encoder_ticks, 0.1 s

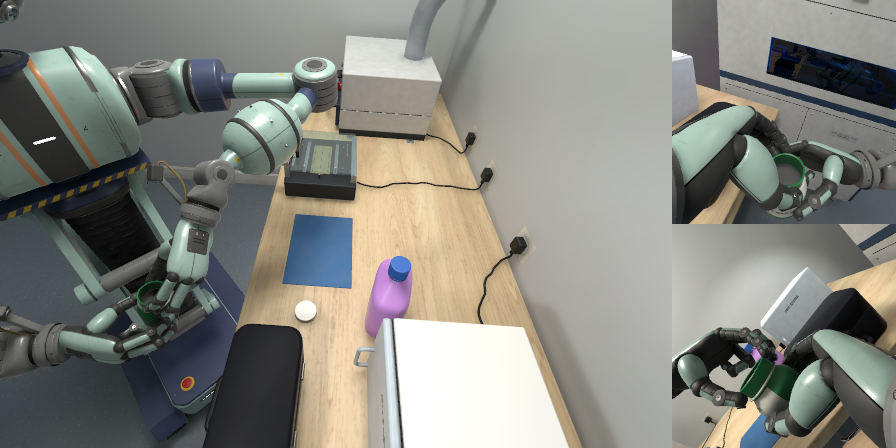R joints 18 40 -38 127 -117 27 -109, 426 10 181, -17 98 -11, 98 17 -7, 53, tips 14 12 124, 23 80 125, 6 81 125, -10 42 57. L joints 99 54 -103 134 56 -32 99, 428 17 226, -19 -68 -70, -96 28 0, 44, tips 15 -16 124, 23 -74 126, 6 -77 126, -10 -43 56. Torso joints 325. Camera 804 54 697, -47 48 -74, 67 74 5
2247,2500,1610,3491,721,2358,808,53,14,12,124,23,80,125,6,81,125,-10,42,57,3169,2663,873,3569,2685,1688,3175,44,15,-16,124,23,-74,126,6,-77,126,-10,-43,56,325

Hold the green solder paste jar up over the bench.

2247,2500,1612,3494,720,2358,810,38,19,59,109,21,55,119,5,57,118,-10,43,56,3211,2684,863,3579,2731,1666,3143,59,15,-8,124,23,-85,125,6,-86,125,-10,-41,61,325
